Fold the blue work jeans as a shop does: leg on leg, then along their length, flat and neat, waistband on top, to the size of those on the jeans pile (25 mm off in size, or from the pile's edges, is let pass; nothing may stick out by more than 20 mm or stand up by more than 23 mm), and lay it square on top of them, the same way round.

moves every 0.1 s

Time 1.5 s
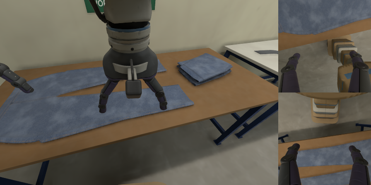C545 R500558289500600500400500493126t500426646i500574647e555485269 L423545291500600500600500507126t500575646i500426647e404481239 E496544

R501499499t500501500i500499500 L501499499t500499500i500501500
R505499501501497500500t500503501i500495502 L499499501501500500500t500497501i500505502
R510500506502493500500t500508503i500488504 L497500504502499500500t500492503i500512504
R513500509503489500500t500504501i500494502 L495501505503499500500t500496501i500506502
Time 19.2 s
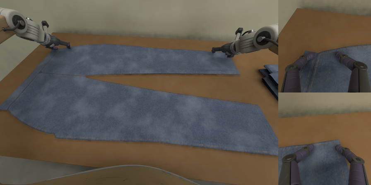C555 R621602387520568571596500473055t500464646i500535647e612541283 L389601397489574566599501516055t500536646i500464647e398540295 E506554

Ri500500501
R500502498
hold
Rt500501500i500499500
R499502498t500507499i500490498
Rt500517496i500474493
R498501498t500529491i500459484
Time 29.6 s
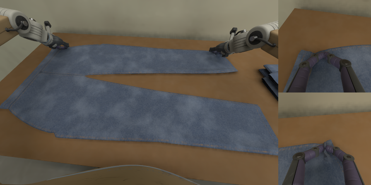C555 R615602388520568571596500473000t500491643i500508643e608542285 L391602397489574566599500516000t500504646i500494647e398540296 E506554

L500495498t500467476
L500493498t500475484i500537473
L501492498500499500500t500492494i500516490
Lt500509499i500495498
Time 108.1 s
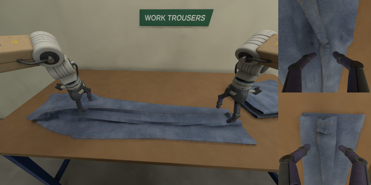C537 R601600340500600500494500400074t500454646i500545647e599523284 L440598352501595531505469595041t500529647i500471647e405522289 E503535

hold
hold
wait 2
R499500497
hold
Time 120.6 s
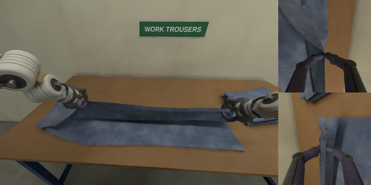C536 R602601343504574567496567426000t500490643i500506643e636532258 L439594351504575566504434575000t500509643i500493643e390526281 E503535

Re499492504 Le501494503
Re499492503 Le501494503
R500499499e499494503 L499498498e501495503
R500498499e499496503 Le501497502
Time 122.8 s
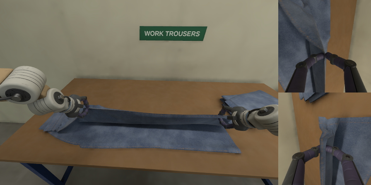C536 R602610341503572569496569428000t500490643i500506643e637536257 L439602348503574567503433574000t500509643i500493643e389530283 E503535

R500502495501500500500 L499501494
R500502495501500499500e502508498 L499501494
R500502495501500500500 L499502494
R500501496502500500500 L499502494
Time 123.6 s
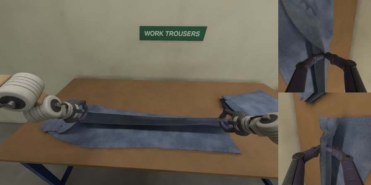C536 R602612339504570572496572430000t500490643i500506643e639540254 L438605344504573568503432573000t500509643i500493643e388531282 E503535

R500502495501500500500 L499502494
R500501495502500500500 L499502494
R500501495 L499502494
R500501496501500500500 L499501494
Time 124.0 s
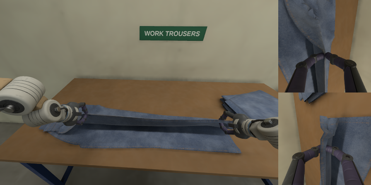C536 R602613337504568573496573432000t500490643i500506643e640542253 L438606342503573568503432573000t500509643i500493643e388532282 E503535

R501501496 L499502494501500500500
R500502495501500500500 L499502494
R500502495502500500500 L499502495
R500501496 L499501495
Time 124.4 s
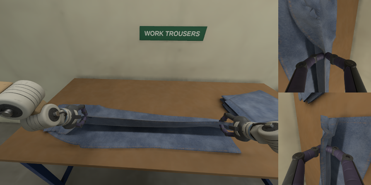C536 R602614336504567574496574433000t500490643i500506643e641543251 L438608340503573569503431573000t500509643i500493643e387533282 E503535

R500501496501500500500 L499502494
R500502496 L499502494
R500501496502500500500 L499502494501500500500
R500501496 L499502494
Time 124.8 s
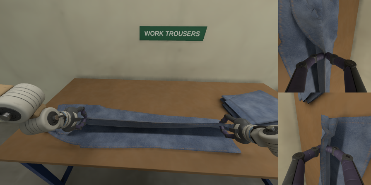C536 R602615334504566575496575434000t500490643i500506643e642544250 L438609338503572569503431572000t500509643i500493643e387534282 E503535

R500502495 L499502494
R500502495501500499500 L499502495
R500501496502500499500 L499503495
R500501496 L499503494
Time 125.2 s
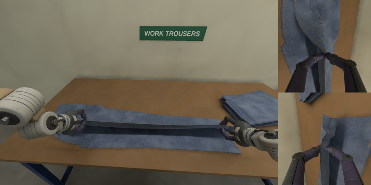C536 R602616333504565576497576435000t500490643i500506643e642546249 L438611336504572569503431572000t500509643i500493643e387535282 E503535

R500502496501499500500 L499502494501500500500
R500502496 L499502494
R500502496501500500500 L499502495
R500502496e500507497 L499503495
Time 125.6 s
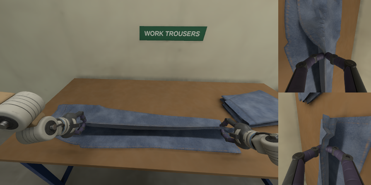C536 R602618332504563577497577437000t500490643i500506643e643547247 L438613334503572570503430572000t500509643i500493643e387536282 E503535

R500501496501500500500 L499503495501500500500
R500501495501500500500 L500502495
R500501496 L500503494
R500502496501500500500 L499503494
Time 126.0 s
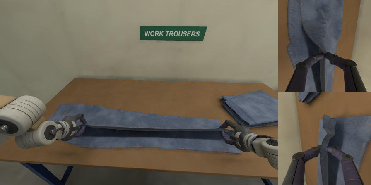C536 R602619330504563578497578437000t500490643i500506643e644549245 L438615333504571570503430571000t500509643i500493643e387538283 E503535

R500502496 L499503495501500500500
R500502496501500500500 L499503495
R500502497 L499503495
R500502496501500500500 L499503495
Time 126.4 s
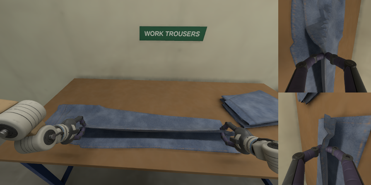C536 R602621329504562578497579438000t500490643i500506643e644551244 L438616331504571571503429570000t500509643i500493643e386539283 E503535

R500502496 L499503495501500500500
R500501496501500500500 L500502495
R501501496 L500502495
R501502496 L499503495
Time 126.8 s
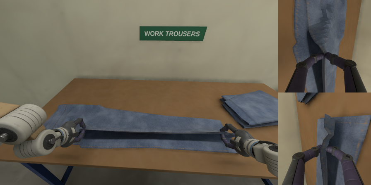C536 R602622328504561579497579439000t500490643i500506643e644552243 L438618329504570571503429570000t500509643i500493643e387541283 E503535

R500502496501500500500 L499503495501500500500
R500502497 L499503495
R500502496501500500500 L500503495e502501502
R500501496 L500503495
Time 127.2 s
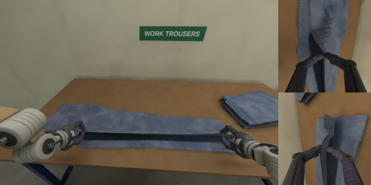C536 R602623327504560580497580440000t500490643i500506643e644553243 L437620328504569572503428569000t500509643i500493643e387542283 E503535

R500501496 L499503495501500500500
R500502496501500500500 L499503494
R500502496 L499503495
R500502497 L500503496501500500500
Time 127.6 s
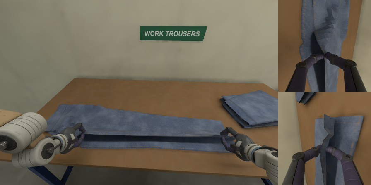C536 R602624326504560580497580440000t500490643i500506643e645554242 L437622326504569572503427569000t500509643i500493643e386544283 E503535

R500502497501500500500 L499503496
R500502496 L499503495
R500501496e500506497 L500503495
R500502496501500500500e500506497 L500503495501500500500
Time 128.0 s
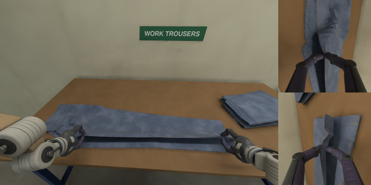C536 R602626325504559581497581441000t500490643i500506643e645555241 L437624325504568573503427568000t500509643i500493643e386547283 E503535

R500502496 L500504495
R500501497 L500503496
R500502497501500500500 L500503496
R500502497 L500503495501500500500e489512490
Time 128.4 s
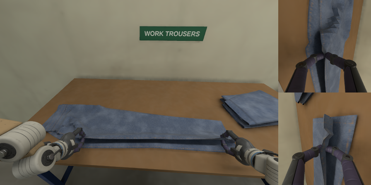C536 R602627324504558581497581442000t500490643i500506643e645557241 L437626323504568574503426568000t500509643i500493643e384550281 E503535

R500502496 L501504494501501499500e484514482
R499502496501500500500 L501503495e484513480
R500502497 L499501497501500500500e487513483
R500500498 L498498499e493507488
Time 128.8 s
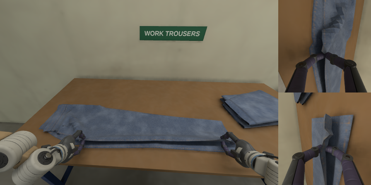C536 R602628323504558582497582442000t500490643i500506643e645558241 L437628322504567574503426567000t500509643i500493643e378555274 E503535

Le497502494
hold
hold
hold
hold
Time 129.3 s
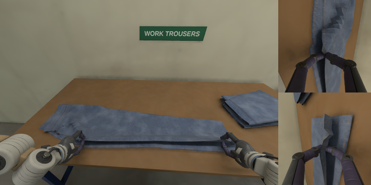C536 R602628323504558582497582442000t500490643i500506643e644558241 L437628322504567574503426567000t500509643i500493643e377556273 E503535

Lt500474484i500537473
Rt500519490i500474484 Lt500482490i500528483
Rt500503499i500495498 Lt500498499i500507497
Rt500492503i500511504 Lt500509503i500490503
Rt500490503i500514504 Lt500511503i500487503
Rt500490503i500515504 Lt500511502i500486503
Rt500496501i500507501 Lt500504501i500493502
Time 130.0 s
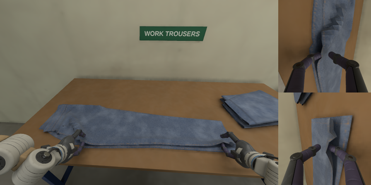C536 R602628323504558582497582442021t500480646i500518647e644558241 L437628322504567574503426567020t500520646i500482646e377556273 E503535

Ri500501500 Li500498501
Rt500501500 Lt500499500
hold
R499499498
hold
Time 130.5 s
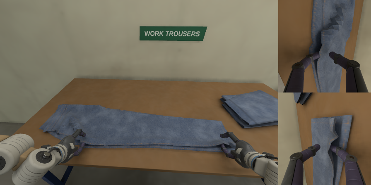C536 R602629322504558582497582442023t500480646i500519647e644558241 L437628322504567574503426567023t500520646i500480647e377556273 E503535

R500499497 L500499498
hold
R499499497 L499499498
R499499496 L499499498e503497503
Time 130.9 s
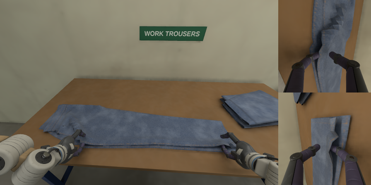C536 R602629322504558582497582442023t500480646i500519647e645558240 L437628321504567574503426567023t500520646i500480647e377556272 E503535

R499498495499500500500 L500499497499500500500e508493511
R499499492497500500500 L501500495497501500500e516487519
R499499489496500500500 L498499494496500500500t500501500e522482524
R499499484495500500500 L495498492496499501500e521484523
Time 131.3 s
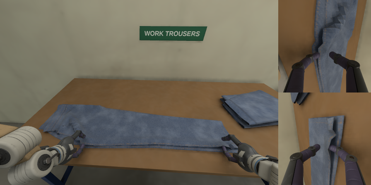C536 R602629318504561579497579439022t500480646i500519647e645557238 L437628319505570572503428570023t500520646i500480647e382551279 E503535

R498498480494500500500 L494497491496499501500i500499500e517485516
R498499479494500500500 L494498491495500501500e511487510
R498500482494500501500t500499500i500501500 L495498492495500501500t500501500i500498500e507489506
R498499487494499501500 L496497494495499501500e506489505
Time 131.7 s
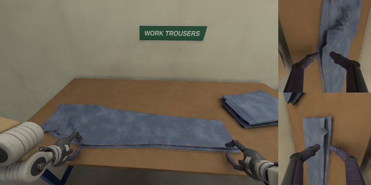C536 R601629310504568573496573432023t500480646i500519647e646555233 L436627316504574567504433574026t500521646i500479647e387546284 E503535

R499498492493499501500t500497500i500502500 L497497496494499501500t500502500i500498500e503489502
R499497496491500501500i500502500 L497496498493500501500e497488497
R501495499490500500500t500497500i500503500 L496493499492500501500t500502500i500498500e494488493
R502491500490500500500 L495490500492500500500e491485491
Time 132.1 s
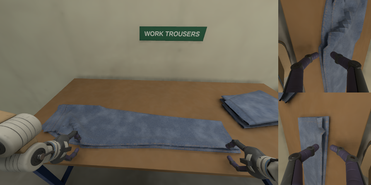C536 R601628309502576565496565424028t500477647i500522647e646551236 L434626315503580559504441580029t500523646i500477647e386541283 E503535

R502488500490500500500t500498500i500503500 L495488500492500500500t500502500i500498500e491487490
R502485499489501500500 L494486500492500500500t500502500e491487489
R501483500490501500500t500498500i500502500 L493485501493500500500t500502500i500498500
R500483501491500500500 L492485501493500500500
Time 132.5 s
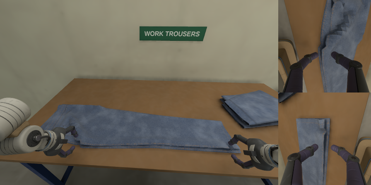C536 R602622309502585553496553415034t500475647i500525647e644545243 L431620315503587549504451587034t500526646i500475647e382535278 E503535

R500483501491500500500t500498500i500502500 L492484501493500501500t500502500i500498500
R500482501491500500500 L492484502494500501500
R500482501492500500500t500498500i500502500 L492484502495500500500t500502500i500498500
R500482501493500500500 L493485501495500500500
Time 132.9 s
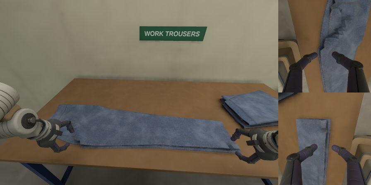C536 R603615309502591542495542409038t500473647i500527647e642540248 L428614316503591541505459591038t500528646i500473647e379531273 E503535

R500483501494500500500i500502500 L493486501495500501500
R500485502495500500500 L493487501496500501500
R500488502495500500500 L494488501496500500500
R499492500
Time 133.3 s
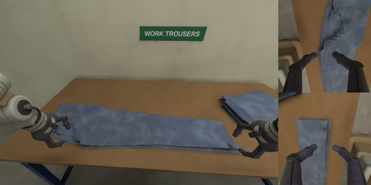C536 R603609310502594535495535406040t500472647i500528647e640536251 L425609317502594535505465594039t500528646i500473647e378528271 E503535

R500496499 L499497500
hold
hold
E500502
E500517
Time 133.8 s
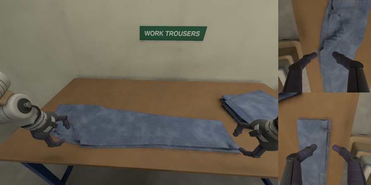C537 R603609310502594534495535406040t500472647i500528647e640535252 L425609317502594535505465594039t500528646i500473647e378528270 E503536

E500538
E500553
E500548
hold
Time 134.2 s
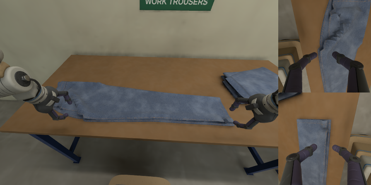C548 R603604311502594534495535406040t500472647i500528647e640530252 L425604318502594535505465594039t500528646i500473647e378523272 E503547

hold
hold
hold
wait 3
B503500500
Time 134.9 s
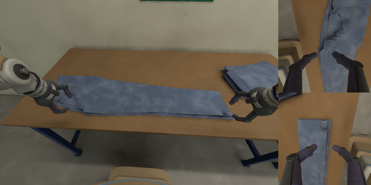C550 R603603311502594534495535406040t500472647i500528647e640530253 L425603318502594535505465594039t500528646i500473647e378522272 E503549

B511500500
B521500499
L500500501 B530500498
B534500498
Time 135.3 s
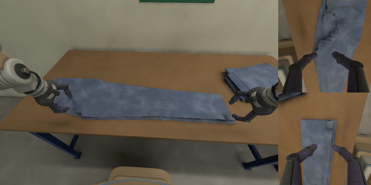C549 R603603312502594535495535406040t500472647i500528647e640530256 L425603319502594535505465594039t500528646i500473647e379522276 E503549

B534499499
B530499499
B523500499
B512500499
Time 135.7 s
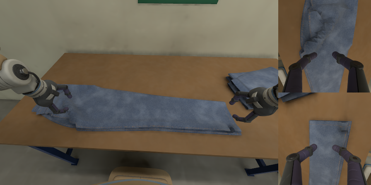C550 R603604310502594534495534406040t500472647i500528647e640529252 L425603318502594534505465594039t500528646i500473647e378522271 E503549

hold
hold
hold
hold
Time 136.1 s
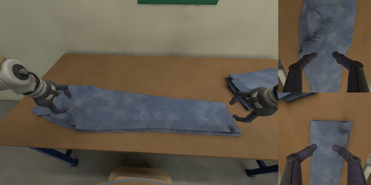C549 R603603311502594535495535406040t500472647i500528647e640530253 L425603318502594535505465594039t500528646i500473647e378522273 E503549

hold
hold
hold
R501499499501497500500t500497500i500502500
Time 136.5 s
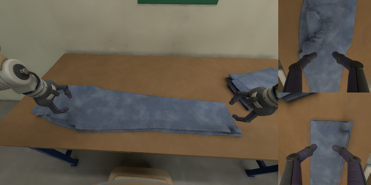C550 R603603311502594534495535406040t500472647i500528647e640530253 L425603318502594535505465594039t500528646i500473647e378522272 E503549

R503500500501493499500
R505500500501491499500e502498493
R505500500501489499500
R505500500501488499500
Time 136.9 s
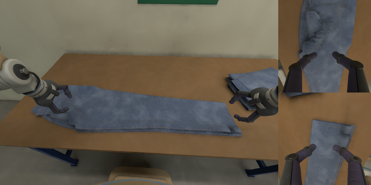C550 R605604312499593536508536407044t500469647i500530647e642530249 L425603318502594535505465594039t500528646i500473647e378522272 E503549

R505501500501488498500
R506501501502487498500
R506502501502485499500
R507502501501484499500
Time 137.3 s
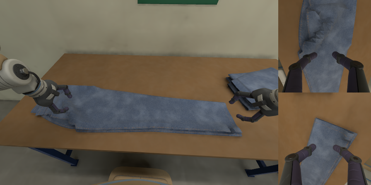C550 R607605312493593537527537411044t500469647i500530647e644533245 L425603318502594535505465594039t500528646i500473647e378522272 E503549

R507502501502484498500
R507503501502484498500
R507503501502483498500
R507503501502482498500
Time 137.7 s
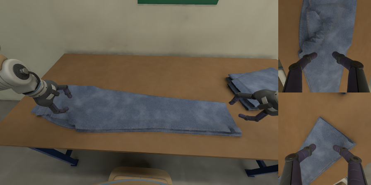C550 R610607313487592536549538422044t500469647i500530647e645535241 L425603318502594535505465594039t500528646i500473647e378522272 E503549

R507504501502482498500
R508505501502482498500
R508505501502482498500
R507505501502482498500
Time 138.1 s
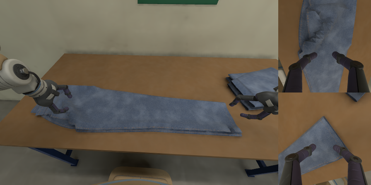C550 R613610314479592534570538440044t500469647i500530647e645537240 L425603318502594535505465594039t500528646i500473647e378522272 E503549

R507505502502483498500
R507506502502484498500
R507506501502484498500
R506505501502484498500
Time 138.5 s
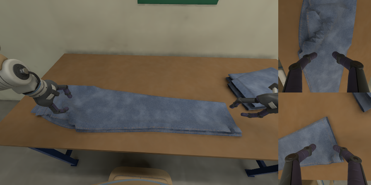C550 R617613315474592530584537460044t500469647i500530647e645537241 L425603318502594535505465594039t500528646i500473647e378522272 E503549

R505505501502485498500
R505505501501486498500
R505505501501487498500
R505505500501488498500
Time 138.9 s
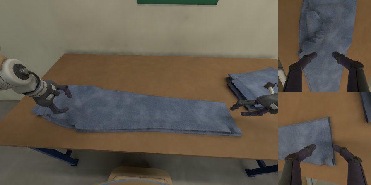C550 R619616316470592526591536480044t500469647i500530647e644537245 L425603318502594535505465594039t500528646i500473647e378522272 E503549

R504505500501489499500
R503503501501491499500
R503502501501492499500
R502501499
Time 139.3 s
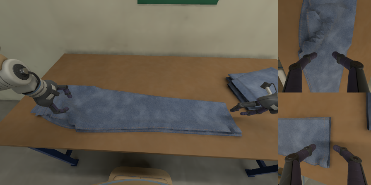C550 R621618317467592523594535495044t500469647i500530647e643537248 L425603318502594535505465594039t500528646i500473647e378522272 E503549

hold
hold
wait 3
R499498500
R498498500
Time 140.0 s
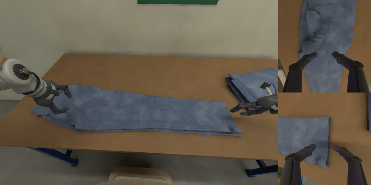C550 R621618316467592522594534495044t500469647i500530647e643537248 L425603318502594535505465594039t500528646i500473647e378522272 E503549

hold
hold
hold
R499500499t500501500i500499500
R498502499
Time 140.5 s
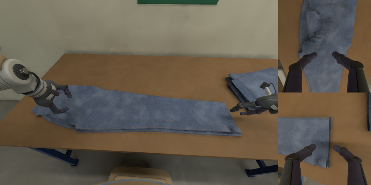C550 R621618317467592522594534495044t500469647i500530647e643537248 L425603318502594535505465594039t500528646i500473647e378522272 E503549

R497503498
R497503498
R497504498
R497504498
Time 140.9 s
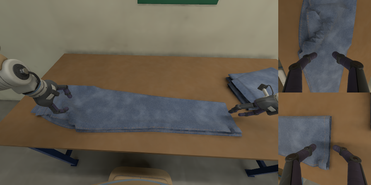C550 R620620316467592522594534495043t500470647i500529647e643538248 L425603318502594535505465594039t500528646i500473647e378522272 E503549

R497503499
R498503499501499500500
R498504498
R497504498
